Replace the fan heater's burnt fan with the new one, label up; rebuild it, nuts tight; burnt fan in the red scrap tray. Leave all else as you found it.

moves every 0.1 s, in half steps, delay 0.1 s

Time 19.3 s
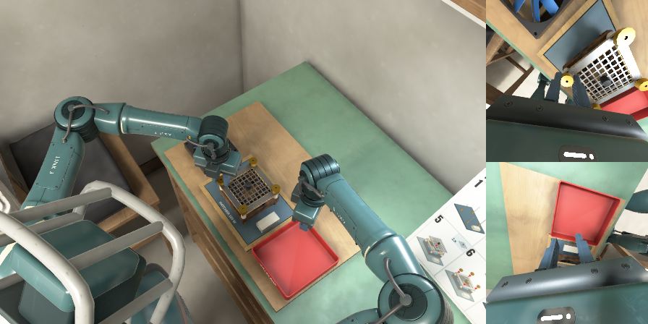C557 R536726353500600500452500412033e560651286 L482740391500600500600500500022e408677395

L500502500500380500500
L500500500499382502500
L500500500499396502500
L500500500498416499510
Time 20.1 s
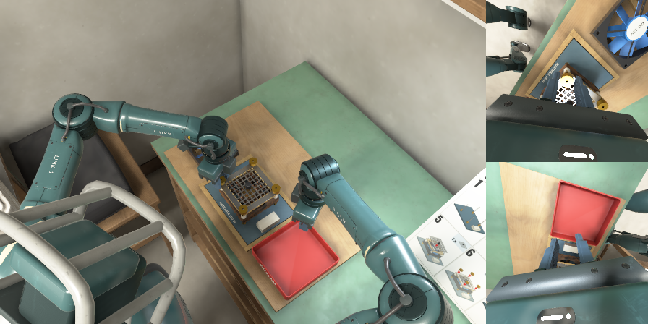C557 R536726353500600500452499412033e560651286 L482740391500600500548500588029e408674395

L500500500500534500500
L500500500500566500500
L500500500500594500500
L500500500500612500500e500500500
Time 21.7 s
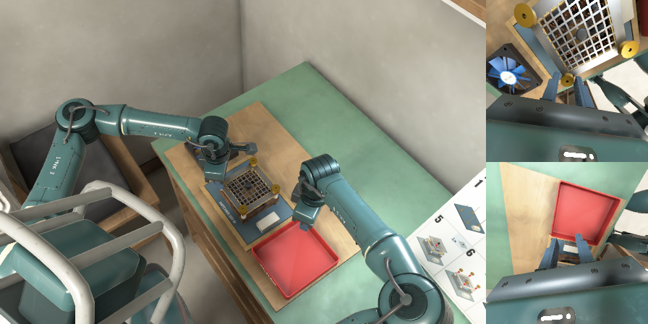C557 R536726353500600500452500412033e561651286 L482740391500600500463500407029e408680395

L500500500501622498500
L500500500500622500500
L500500500500622500500e503496499
L502500501500622500500
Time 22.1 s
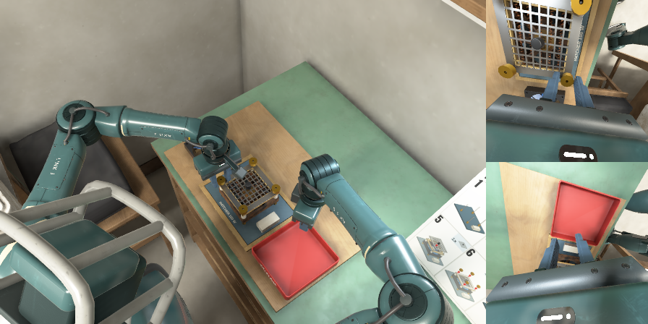C557 R536726353500600500452499412033e561651286 L482740391500600500404500470029e408681396

L500498500500622500500
L500500500500620500500
L500500500501620498500
L500500500501618498500
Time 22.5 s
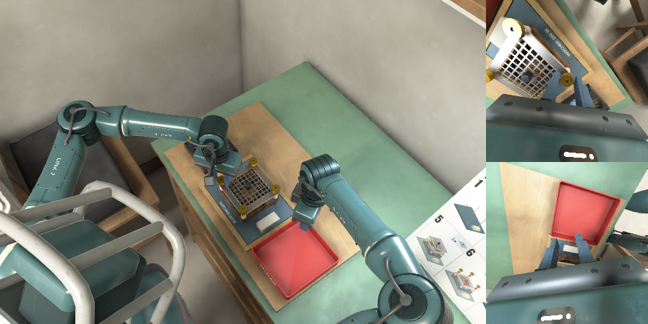C557 R536726353500600500452500412033e560651286 L482740391500600499417500556029e408682396

L500500500502606501500
L500502500502584501489
L501500498500550500500
L500500500
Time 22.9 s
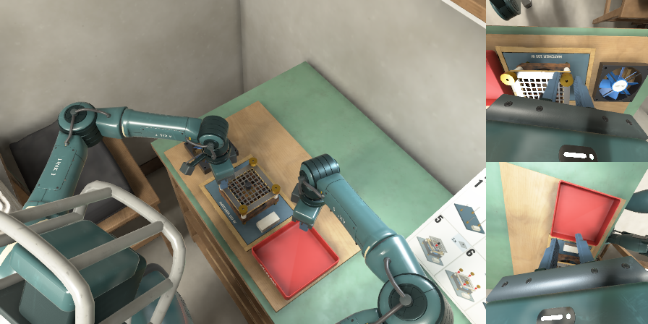C557 R536726353500600500452500412033e560651286 L482740391500600500473500596023e408683396

hold
hold
hold
L500500500500466500500
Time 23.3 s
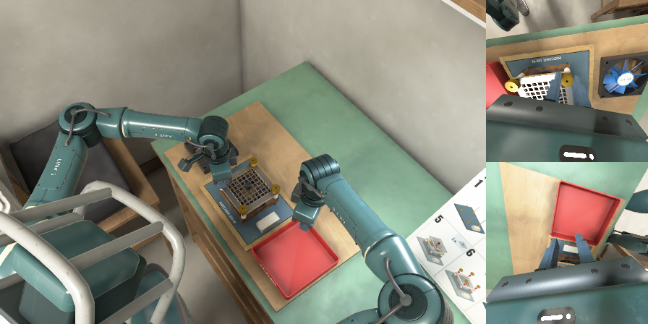C557 R536726353500600500452500412033e560651286 L482740391500600499476500597022e408683396

L500500500500430500500e503492499
L500500500500404500500
L500500500500388500500
L500500500500380500500
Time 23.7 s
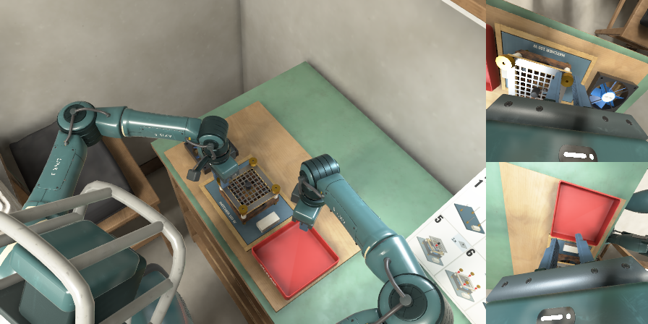C557 R536726353500600500452499412033e560651286 L482740391500600500422500563022e408682396

L500500500500378500500
L500500500498380499500e503492499
L500500500498380499500
L500500500498378499500
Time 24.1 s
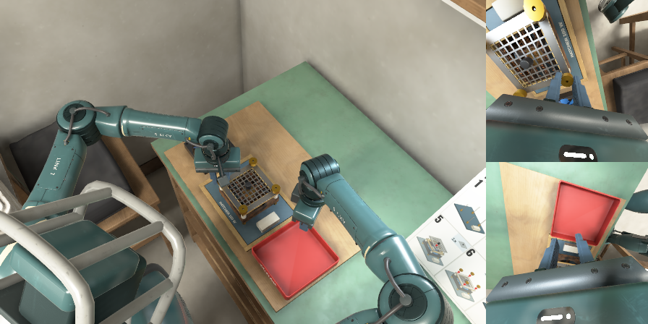C557 R536726353500600500452500412033e560651286 L482740391500600500402500478022e408680395

L500500500498378499500
L500500500498378499500
L500500500499378502500
L500500500499378502500e505490499
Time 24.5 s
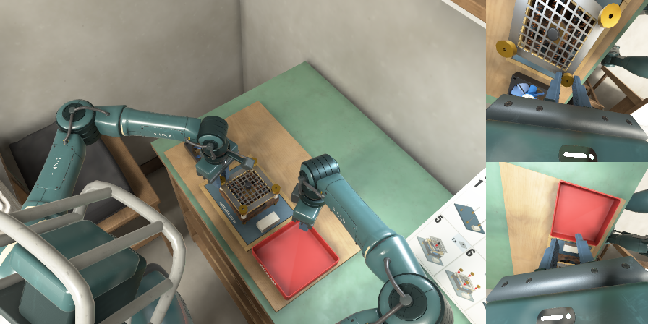C557 R536726353500600500452500412033e560651286 L482740391500600500456500410022e408680395

L502500501498378499500
L502500501498380499500
L502500501500378500500
L502500501500378500500
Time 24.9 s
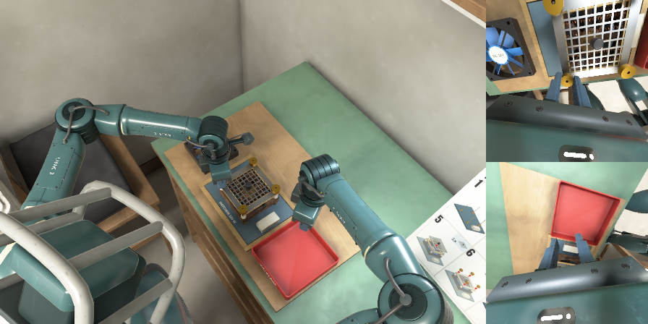C557 R536726353500600500452500412033e560651286 L482740391500600500553500415022e408679395

L502500501500380500500e501488498
L502500501500378500500
L502500501500378500500
L501500503498378499500
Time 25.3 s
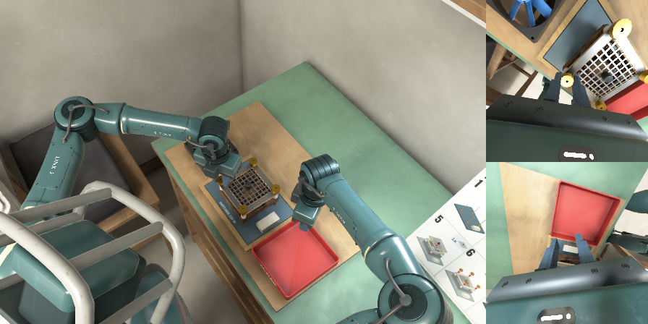C557 R536726353500600500452500412033e560651286 L482740391500600500597500478022e408677395

L501500503498378499500
L501500503500378500500
L501502503500382500500e501488498
L499502502500394500500
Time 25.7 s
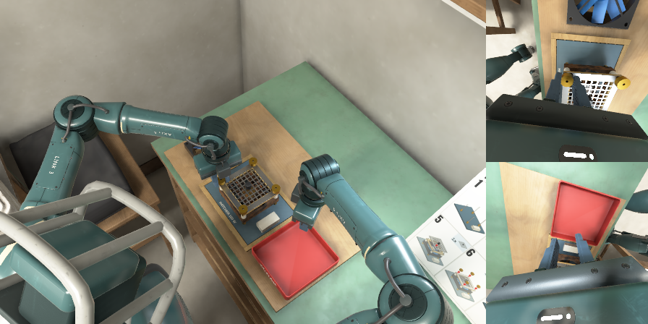C557 R536726353500600500452500412033e560651286 L482740391500600500579500561022e408675395

L499502502500414500510
L499502502500452500507
L500500500500484500500
hold
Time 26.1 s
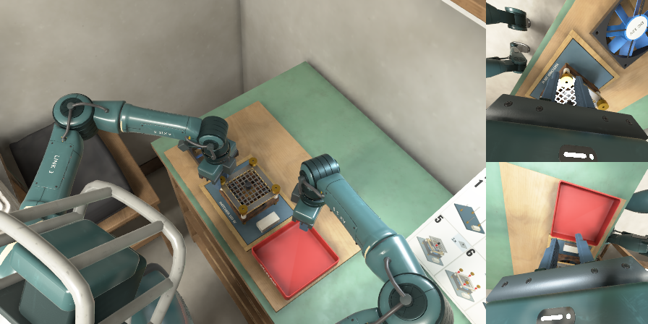C557 R536726353500600500452499412033e560651286 L482740391500600500548500588029e408674395

L500500500500506500500
L500500500500536500500
L500500500500572500500
L500500500500600500500
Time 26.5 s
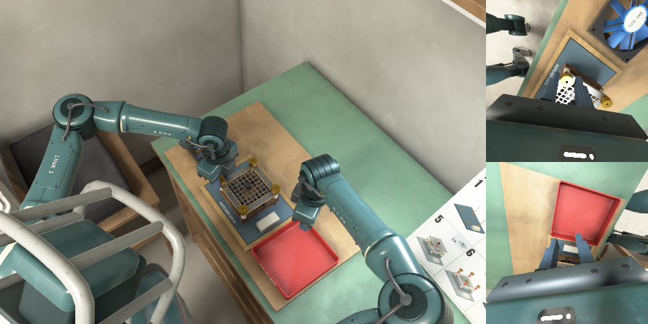C557 R536726353500600500452499412033e561651286 L482740391500600500570500572029e408675395

L500500500500614500500
L500500500500620500500
L500500500500622500500e500502500
L500500500500622500500
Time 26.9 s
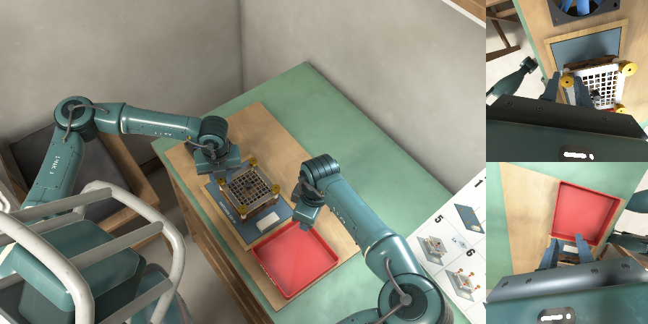C557 R536726353500600499452499412033e560651286 L482740391500600499598500482029e408677395

L501500498503620499500
L500500500501620498500
L500500500500622500500
L500500500500622500500
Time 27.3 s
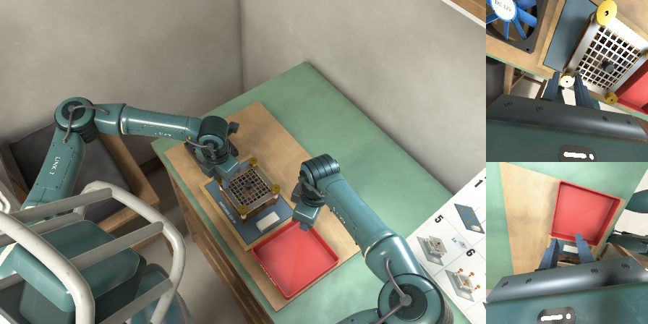C557 R536726353500600500452500412033e560651286 L482740391500600499557500418029e408678395

L500500500501622498500
L500500500501622498500e500498500
L500500500502620501500
L500500500502620501500
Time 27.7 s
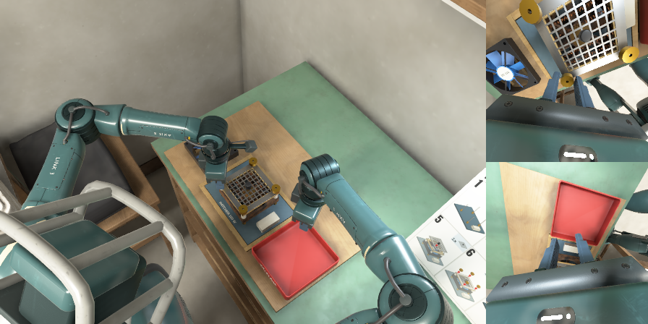C557 R536726353500600500452500412033e560651286 L482740391500600500461500408029e408679395

L500500500500622500500
L500500500500622500500
L500500500500622500500
L500500500500622500500
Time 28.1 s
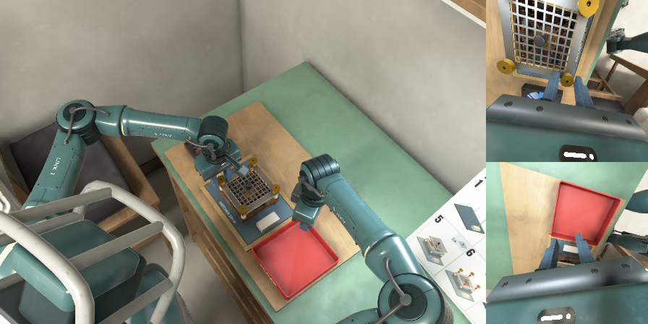C557 R536726353500600500452499412033e560651286 L482740391500600500407500463029e408681396

L500500500500618500500
L500500500501610498500e500498500
L500500500501596498489
L500500500500560500500
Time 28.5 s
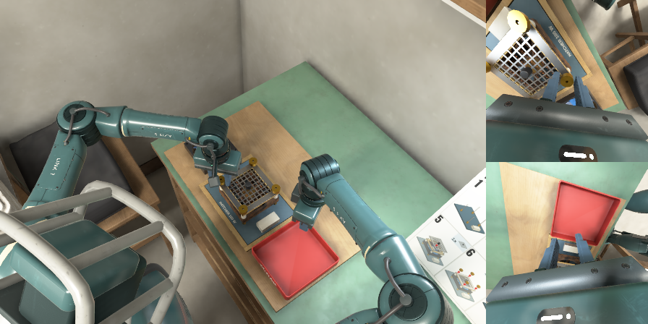C557 R536726353500600500452500412033e560651286 L482740391501600500412501547023e408681396

hold
hold
hold
hold
L500500500500464500500
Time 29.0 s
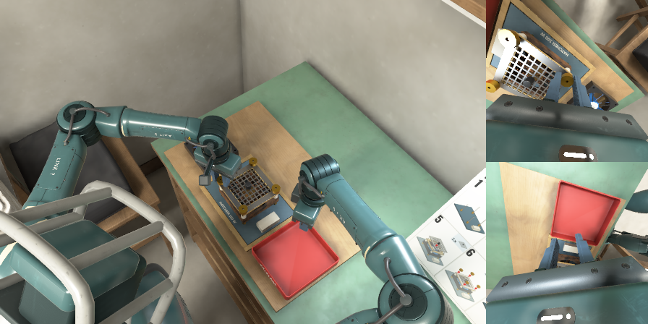C557 R536726353500600500452499412033e560651286 L482740391500600499412500548023e408681396

L500500500500424500500
L500500500500398500500
L500500500499386502500
L500500500499380502500
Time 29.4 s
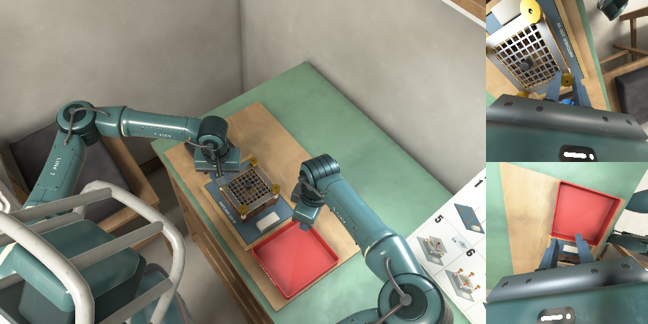C557 R536726353500600500452499412033e560651286 L482740391500600500404500473023e408681396

L500500500500378500500e503492499
L500500500500378500500
L500500500500380500500
L500500500500380500500
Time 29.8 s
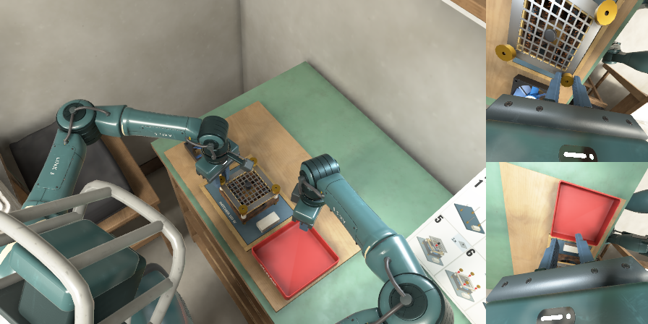C557 R536726353500600500452499412033e561650286 L482740391500600500461500408023e408680395

L502500501500378500500e498490499
L502500501498378499500
L502500501498378499500
L502500501500378500500
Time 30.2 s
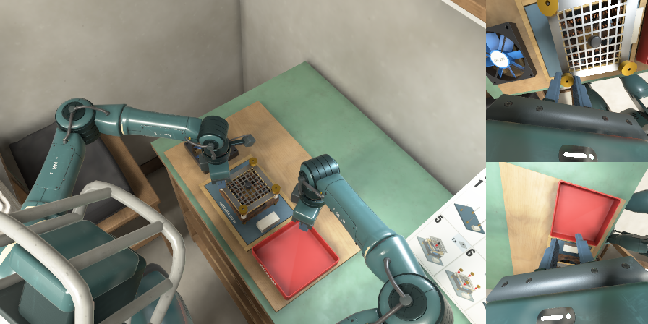C557 R536726353500600500452500412033e560651286 L482740391500600499538499407023e408679395

L502500501500378500500
L502500501500378500500e501488498
L502500501500378500500
L502500501500378500500
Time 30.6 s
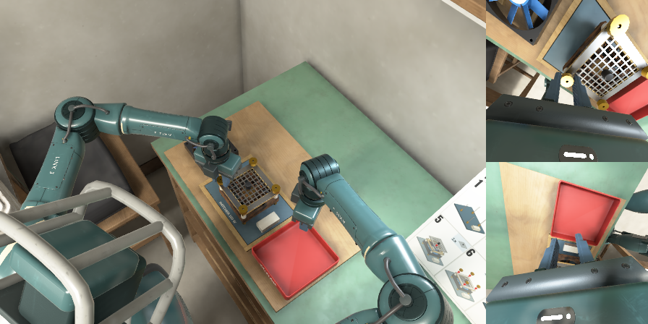C557 R536726353500600500452500412033e560651286 L482740391500600500599500483023e408677395

L499500502500378500500
L499500502498380499500
L500500500498382499500
L500500500500388500500e504486498
